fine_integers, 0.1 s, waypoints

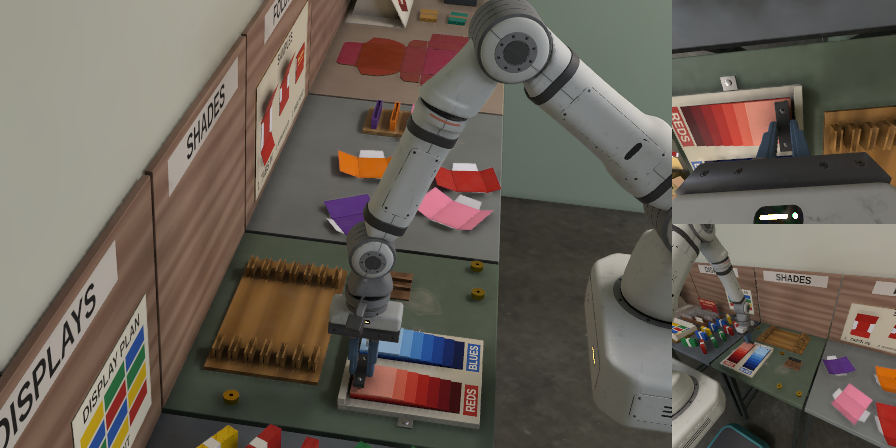R 521 96 50, 0 0 -100, 100 0 0, 17. Base. Camera 413 1366 1067, 11 -85 -51, -99 -16 5
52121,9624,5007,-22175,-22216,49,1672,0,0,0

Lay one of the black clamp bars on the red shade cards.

52109,9620,4619,-22176,-22216,48,0,-25,0,0
